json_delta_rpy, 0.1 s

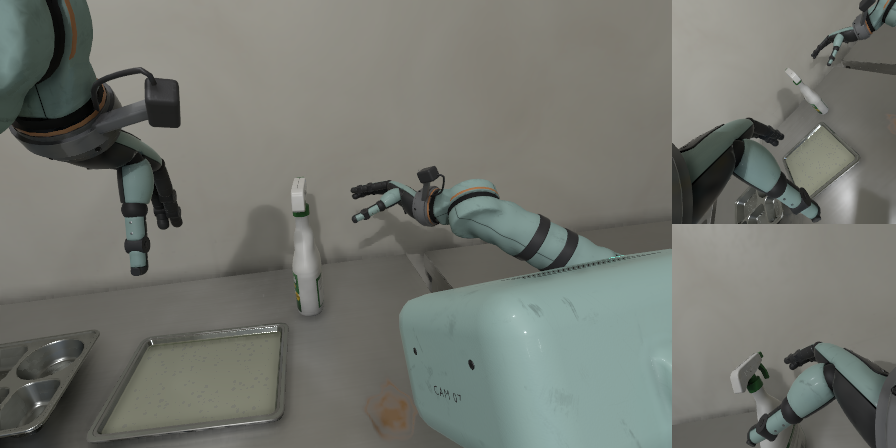R 704 44 1141, 20 94 -26, 98 -18 13, 81, tips 13 -11 103, 18 89 104, 4 90 105. L 427 284 1234, 0 0 -100, -100 0 0, 81, tips 13 10 103, 18 -89 104, 3 -90 105. Camera 89 151 1373, 91 -10 -39, -14 -99 -7

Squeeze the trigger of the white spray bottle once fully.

{"right": {"position": {"x": -2.3, "y": -0.7, "z": 0.1}}}
